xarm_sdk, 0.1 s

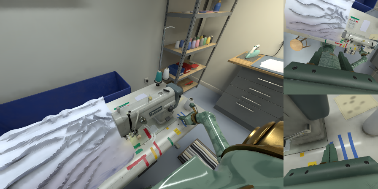R 370 -508 40, 65 6 -76, 10 -100 0, 1. L 351 125 674, 9 -3 -100, 16 -99 4, 52. Base. Head -28 42. Camera 122 -40 673, 66 -35 -67, -47 -88 0
right.set_servo_cartesian([370.1, -508.3, 40.4, -179.9, -40.5, 5.5])
right.set_gripper_position(8)
left.set_servo_cartesian([351.1, 125.4, 673.9, 177.6, -4.7, 9.7])
left.set_gripper_position(401)
base.move(0.0, 0.0, 0.0)
head.move(-27.9, 41.9)

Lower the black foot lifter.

right.set_servo_cartesian([353.6, -494.0, 87.2, -178.4, -38.8, 6.1])
right.set_gripper_position(2)
left.set_servo_cartesian([384.9, 117.7, 637.5, 173.9, 0.0, 28.4])
left.set_gripper_position(92)
base.move(0.0, 0.1, 0.0)
